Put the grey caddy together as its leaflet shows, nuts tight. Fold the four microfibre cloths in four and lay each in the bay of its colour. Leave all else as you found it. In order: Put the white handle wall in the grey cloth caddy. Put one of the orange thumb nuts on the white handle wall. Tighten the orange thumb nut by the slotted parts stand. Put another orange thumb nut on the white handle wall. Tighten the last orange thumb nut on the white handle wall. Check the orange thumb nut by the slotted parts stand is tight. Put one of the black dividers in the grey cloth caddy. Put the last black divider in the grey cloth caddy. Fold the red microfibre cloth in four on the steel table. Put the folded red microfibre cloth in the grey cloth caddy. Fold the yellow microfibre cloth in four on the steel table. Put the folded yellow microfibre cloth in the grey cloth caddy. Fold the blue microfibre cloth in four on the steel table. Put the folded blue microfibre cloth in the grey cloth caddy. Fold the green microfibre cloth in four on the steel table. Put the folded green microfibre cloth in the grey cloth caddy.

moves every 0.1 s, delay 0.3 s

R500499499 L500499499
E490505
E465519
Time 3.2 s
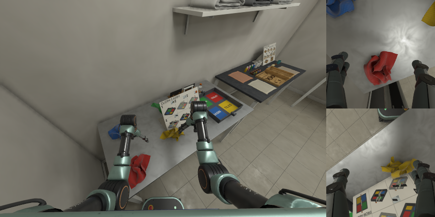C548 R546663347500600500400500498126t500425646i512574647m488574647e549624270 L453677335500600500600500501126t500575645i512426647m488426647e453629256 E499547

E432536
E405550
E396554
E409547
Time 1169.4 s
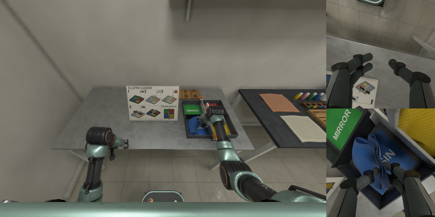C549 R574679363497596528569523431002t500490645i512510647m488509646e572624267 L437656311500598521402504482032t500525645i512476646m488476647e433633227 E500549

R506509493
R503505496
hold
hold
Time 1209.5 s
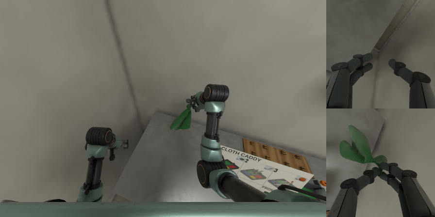C549 R546620361490584553486446583000t500490646i512507648m488504647e551623270 L438656310501598521402504482032t500525645i512476646m488476647e436633226 E500549

B470516492
B459522490
B451527488
B444531486
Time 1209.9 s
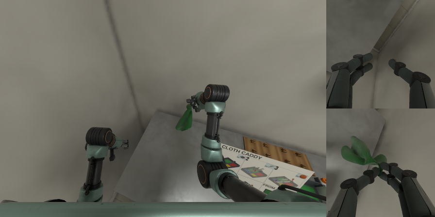C550 R544621360489584553486446583000t500490646i512507648m488504647e545623267 L436656309499598520402503482032t500525645i512476646m488476647e430632223 E500549

B441532485
B441532484
B443531485
B446529486
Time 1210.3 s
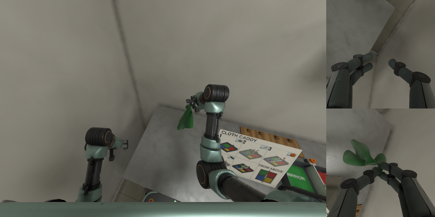C549 R545620361490584553486446583000t500490646i512507648m488504647e549623270 L437656310500598521402504482032t500525645i512476646m488476647e434633226 E500549

B453525488
B462520490
B472515493
B485508496
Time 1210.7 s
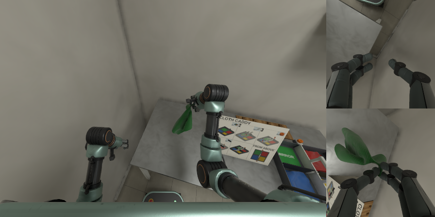C549 R545620362490584553486446583000t500490646i512507648m488504647e548623271 L437656311500598521402504482032t500525645i512476646m488476647e434633228 E500549

B492505495
B489509485
L502500502 B477519468
B466529452
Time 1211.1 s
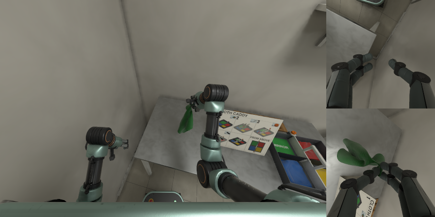C549 R545620362490584554486445583000t500490646i512507648m488504647e549623272 L438656311500598521402504482032t500525645i512476646m488476647e434633228 E500549

B459534443
B457535442
B461532449
B471524461
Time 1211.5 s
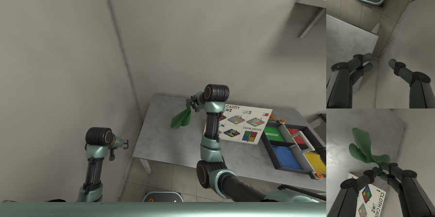C550 R545620360489584553486446583000t500490646i512507648m488504647e546623268 L437656309500598520402503482032t500525645i512476646m488476647e432632224 E500549

B485514476
hold
hold
hold
